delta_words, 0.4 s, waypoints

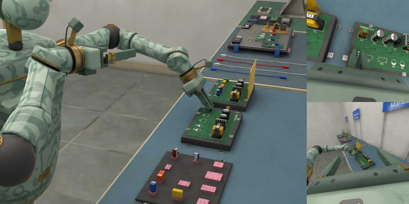R -96 322 1079, 69 6 72, 72 -10 -68, 110. L 214 644 1457, 57 79 -21, -34 0 -94, 11. Base. Camera 1541, 0 40 92, 100 -1 0

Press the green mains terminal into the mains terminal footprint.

R right 0 tipaway 0 L left 1 down 17 ccw 1 close 11 B500500500
